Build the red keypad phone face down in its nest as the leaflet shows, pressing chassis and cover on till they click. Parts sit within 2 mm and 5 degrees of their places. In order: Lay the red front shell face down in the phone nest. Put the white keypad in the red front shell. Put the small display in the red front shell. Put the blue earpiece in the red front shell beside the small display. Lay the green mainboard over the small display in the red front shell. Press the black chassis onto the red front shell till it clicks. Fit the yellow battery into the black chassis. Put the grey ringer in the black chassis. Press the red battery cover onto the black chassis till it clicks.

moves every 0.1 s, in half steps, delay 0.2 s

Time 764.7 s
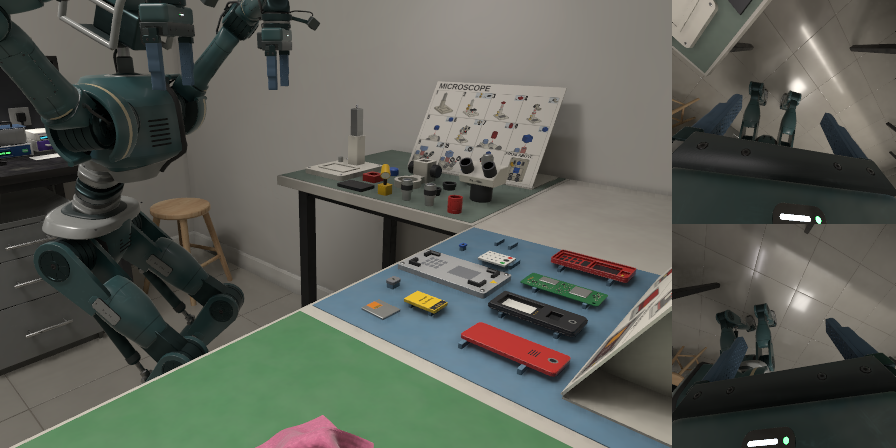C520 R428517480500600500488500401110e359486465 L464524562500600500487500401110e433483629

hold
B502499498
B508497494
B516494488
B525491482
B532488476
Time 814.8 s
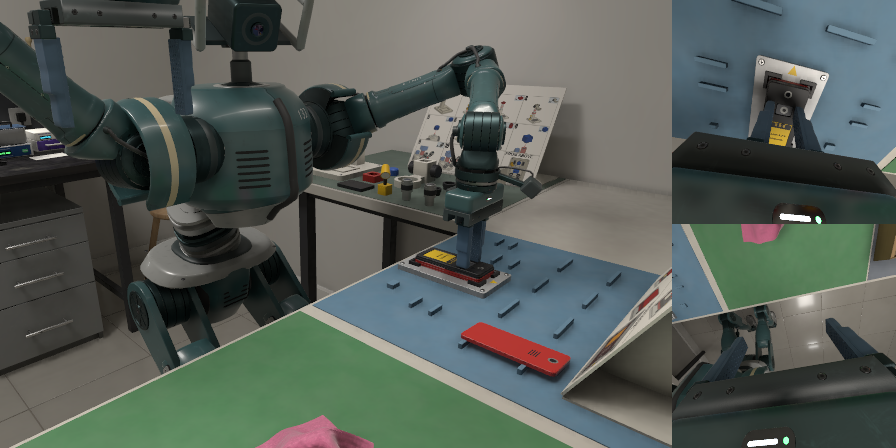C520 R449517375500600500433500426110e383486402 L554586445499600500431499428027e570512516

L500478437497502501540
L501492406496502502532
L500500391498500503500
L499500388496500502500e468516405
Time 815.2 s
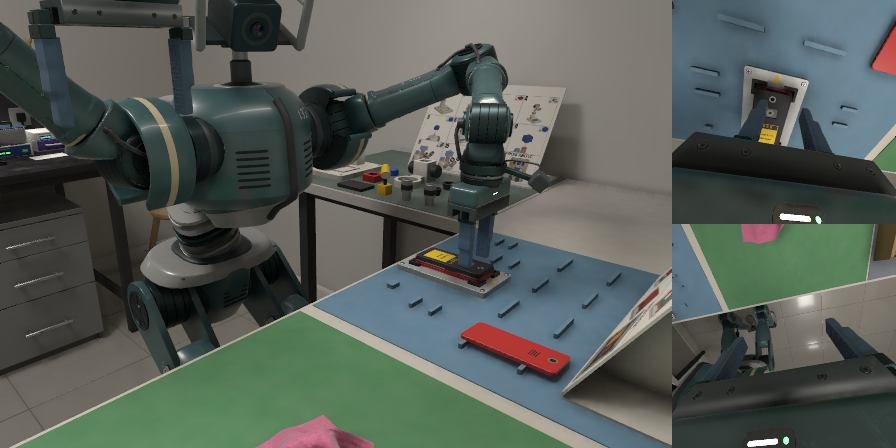C520 R449517375500600500433500426110e383486402 L554582436499600499430498428049e569511511

L499500388493500503500e462520406
L502502387e455530406
L502506387496500502500e444538404
L501510392496500502500
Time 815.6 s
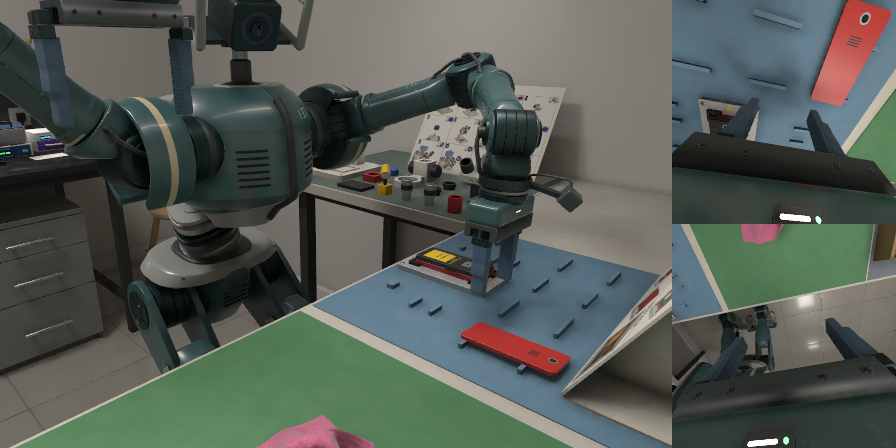C520 R449517375500600500433499426110e383486402 L554582412496600496431495428068e563515491

L500514415
L499518441497500501500
L501512470
hold
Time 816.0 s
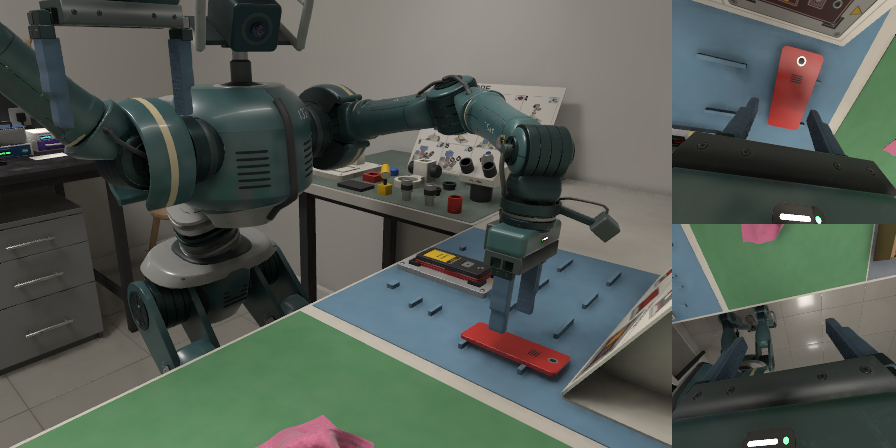C520 R449517375500600500433500426110e383486402 L554585392495600495431493428068e550524472

hold
hold
L501510498
L503522499499500502500
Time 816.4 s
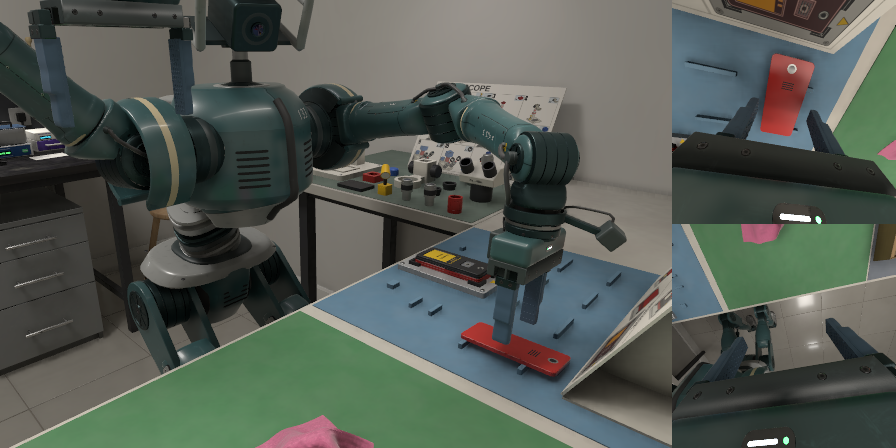C520 R449517375500600500433500426110e383486402 L555586390495600494430492429068e547527468

L503530499
L501526498
L499516497
hold
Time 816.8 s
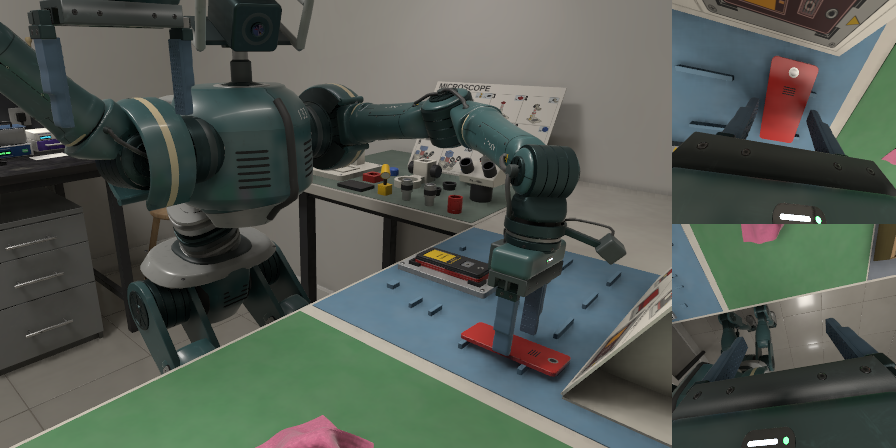C520 R449517375500600500433500426110e383486402 L555590390494600493431491429068e548529468

hold
L499500502500500500479
hold
hold
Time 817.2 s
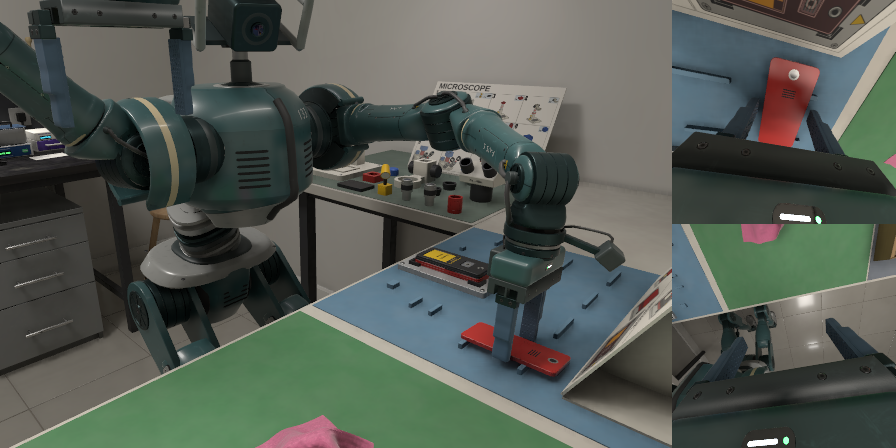C520 R449517375500600500433500426110e383486402 L555591389494600493431491429068e547530467

hold
hold
hold
L502480501500500500491
L501462506
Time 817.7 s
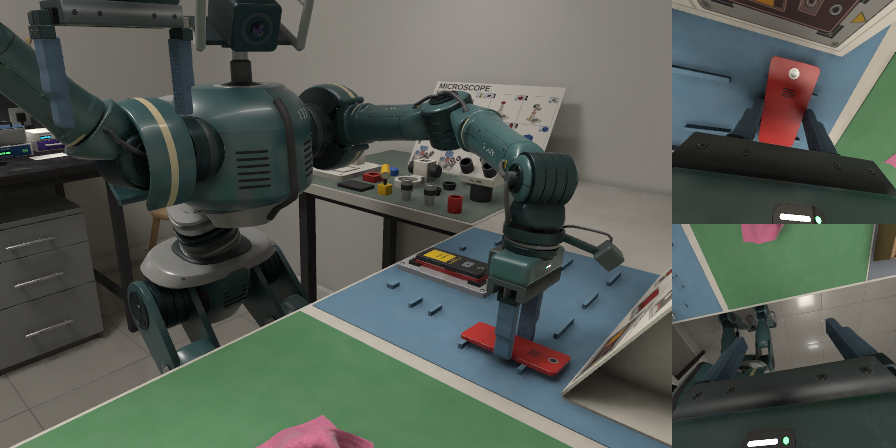C520 R449517375500600500433500426110e383486402 L555591390494600493431491429055e548530468

L498458535
L493466570501500498500
L493478595502500497500
L491492605504500498500e554450590
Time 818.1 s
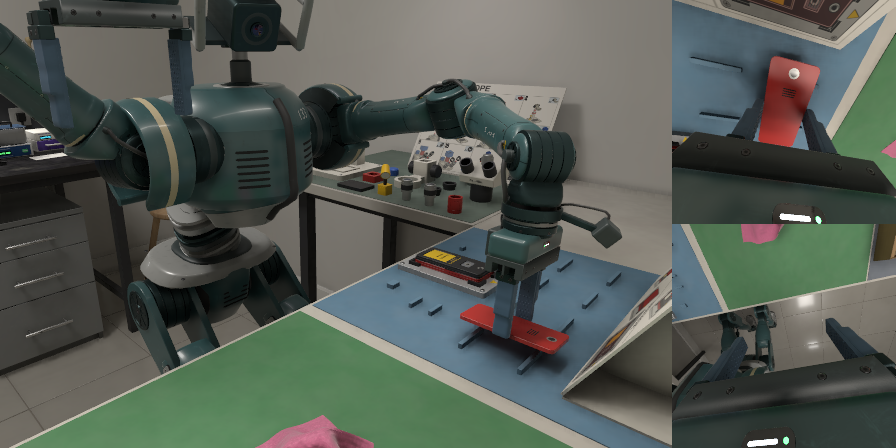C520 R449517375500600500433500426110e383486402 L554585394495600493431491429055e550526471

L489500609504500498500e547460590
L490500610504500498500e540468588
L490500610506500499500
L492502608506500499500
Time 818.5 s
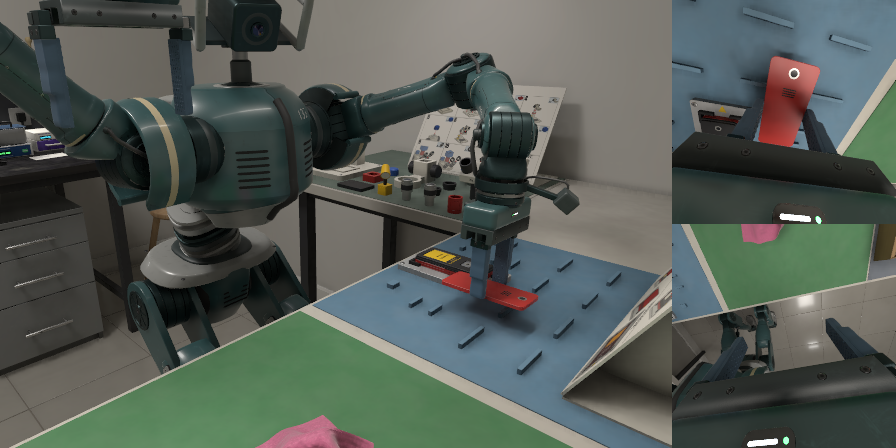C520 R449517375500600500433500426110e383486402 L552583416497600495430494428055e562515490

L490504607504500498500
L489506604504500498500
L492508586504498498500e510490567
L495510560
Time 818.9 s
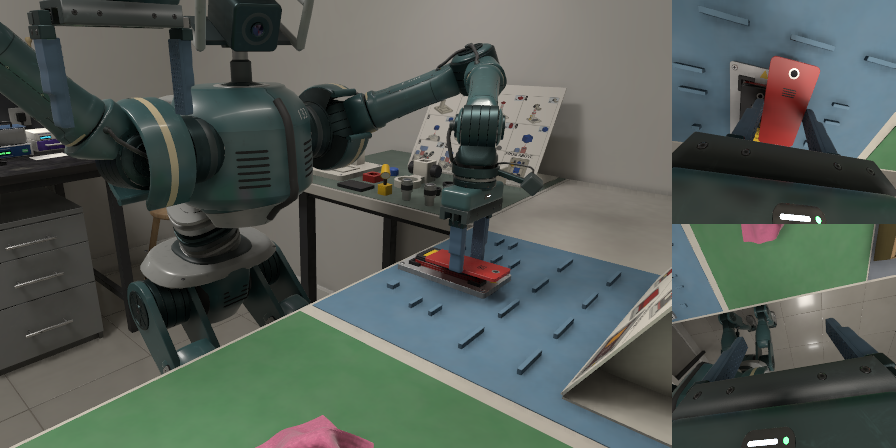C520 R449517375500600500433500426110e383486402 L550583439499600497430497428055e568511509

L497508532503500499500
hold
hold
hold
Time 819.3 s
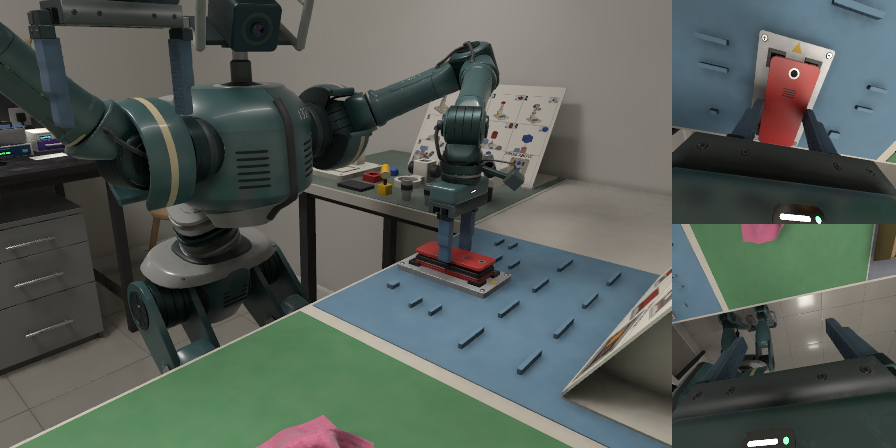C520 R449517375500600500433500426110e383486402 L549585450500600499431499428055e569510520

L500504500
L500508500
L500510500
L500510500
L500510500
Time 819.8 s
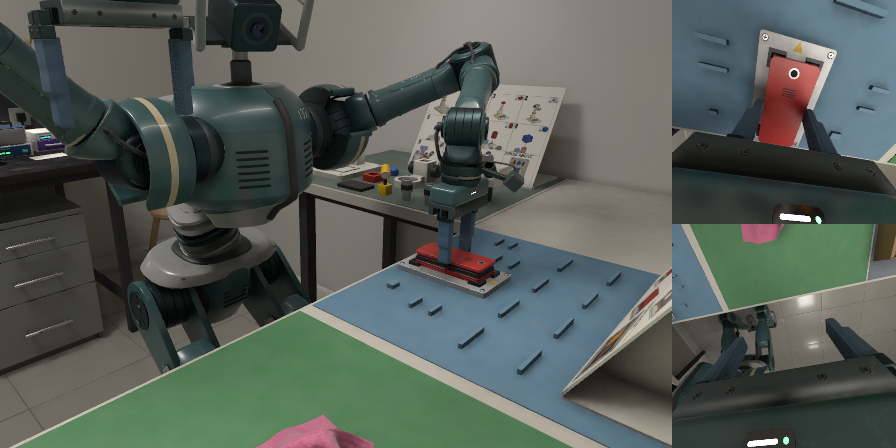C520 R449517375500600500433500426110e383486402 L549586450500600499431499428055e570510520

L500512500
L500514500
L500520500
L500524500
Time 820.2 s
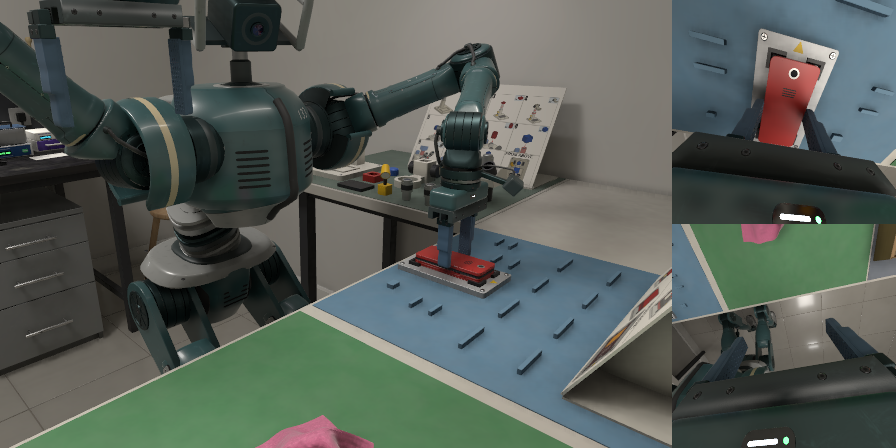C520 R449517375500600500433500426110e383486402 L549587450500600499431499428055e570511520

L500528500
hold
hold
hold
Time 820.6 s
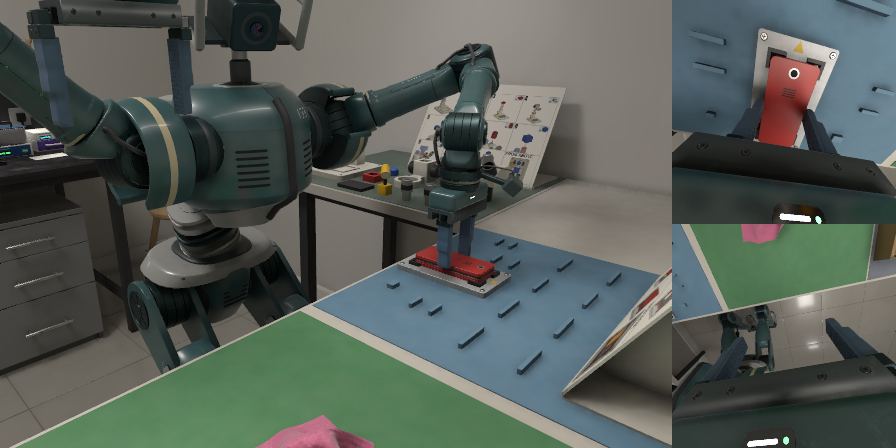C520 R449517375500600500433500426110e383486402 L549587450500600499431499428055e570511520

L500514500
L500502500501500503510
L500500500501500503506
hold
L500498500
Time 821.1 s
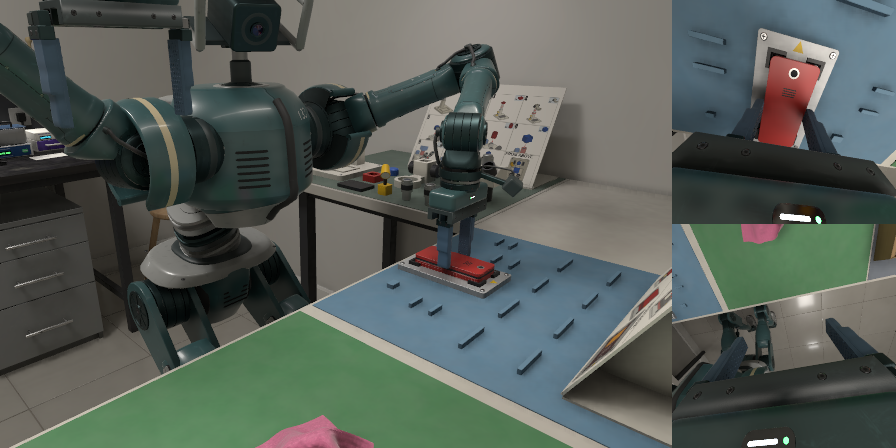C520 R449517375500600500433500426110e383486402 L549587450500600499431499428057e570512520

hold
hold
L500480500
L501456503
L506430519e490472532
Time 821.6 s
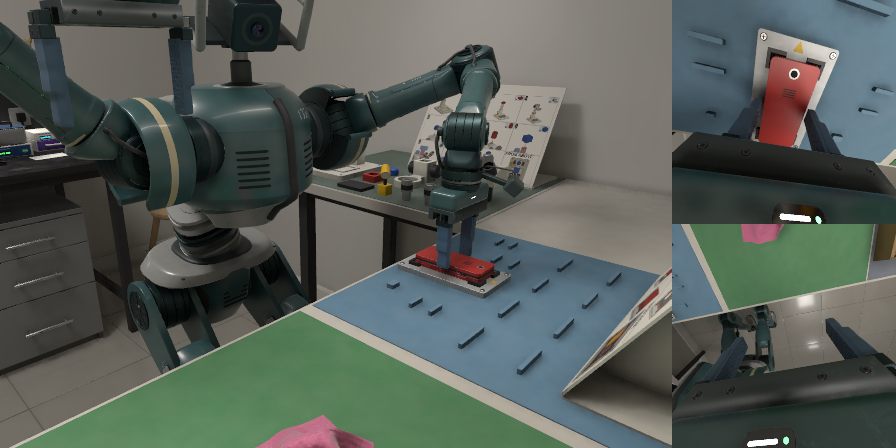C520 R449517375500600500433500426110e383486402 L549587450499600499431499428061e570512520

L510414538500500500529e487468554
L515412556e489476570
L518422566e491490576
L517442557e492496562
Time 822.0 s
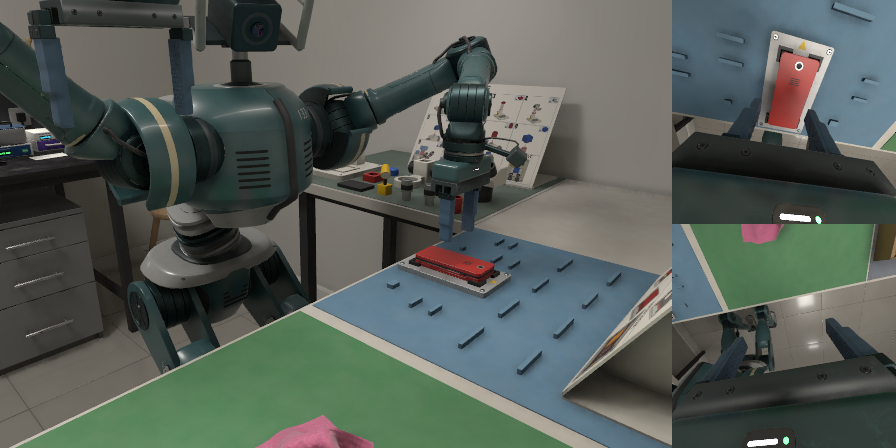C520 R449517375500600500433500426110e383486402 L550574454499600499431499428061e568507527

L512460540
L506478519
hold
hold
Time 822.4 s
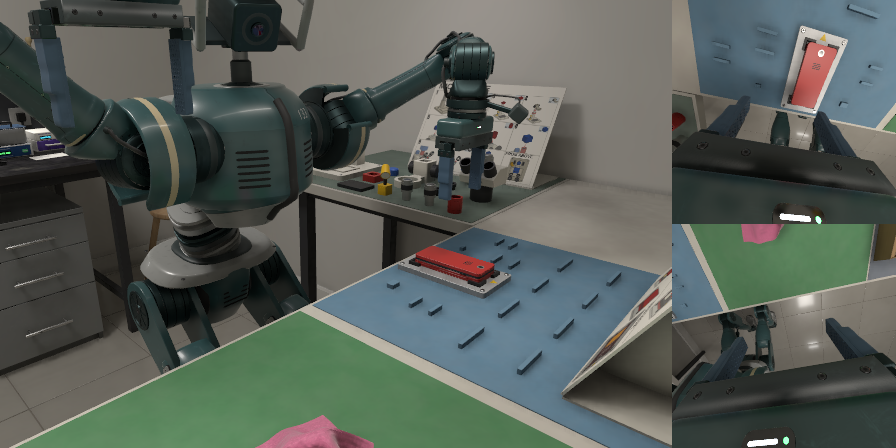C520 R449517375500600500433500426110e383486402 L553561465499600498431498428090e566505540

hold
hold
hold
hold
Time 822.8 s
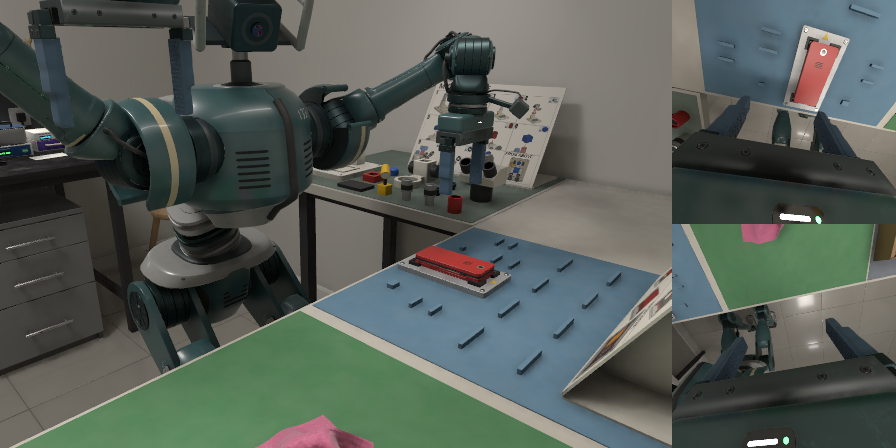C520 R449517375500600500433500426110e383486402 L553560466499600499431499428090e566505541

hold
hold
hold
hold
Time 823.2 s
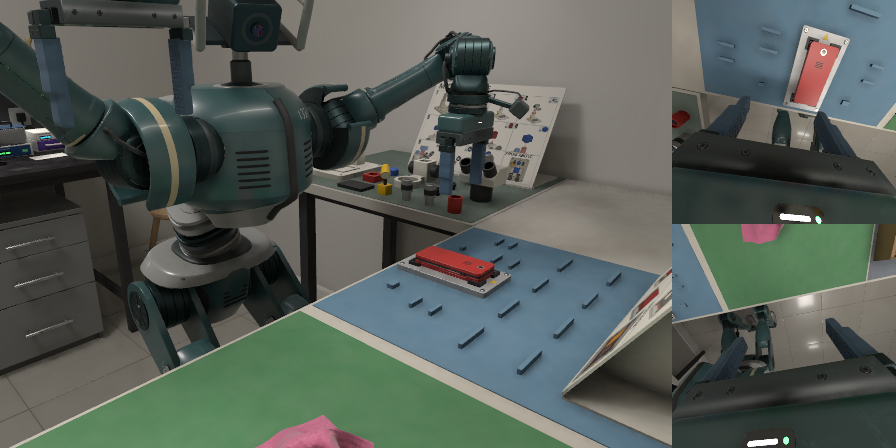C520 R449517375500600500433500426110e383486402 L553560466499600499431499428090e566505541

done
